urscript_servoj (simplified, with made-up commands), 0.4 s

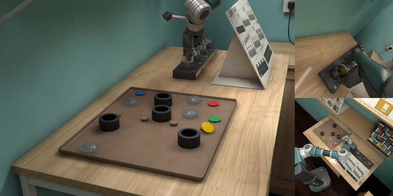R joints 78 133 -109 103 56 -77 123, 1 -673 84, 0 0 -100, -78 -63 0, 35, tips 15 21 124, 23 72 125, 7 71 125, -10 43 56, -22 41 51. Torso joints 777. Base. Camera 1167 64 494, -71 -58 -39, -62 78 -3
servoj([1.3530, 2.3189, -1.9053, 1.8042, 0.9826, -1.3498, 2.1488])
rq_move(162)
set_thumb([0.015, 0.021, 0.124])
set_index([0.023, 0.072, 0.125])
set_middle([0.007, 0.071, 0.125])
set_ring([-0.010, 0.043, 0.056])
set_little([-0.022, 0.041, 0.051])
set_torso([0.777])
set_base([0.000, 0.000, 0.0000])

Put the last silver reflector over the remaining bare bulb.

servoj([1.3811, 2.3076, -1.9451, 1.7895, 0.9624, -1.3379, 2.1599])
rq_move(202)
set_thumb([0.016, 0.038, 0.121])
set_index([0.022, 0.062, 0.123])
set_middle([0.007, 0.063, 0.123])
set_ring([-0.011, 0.043, 0.056])
set_little([-0.021, 0.041, 0.052])
set_base([0.000, 0.000, 0.0004])
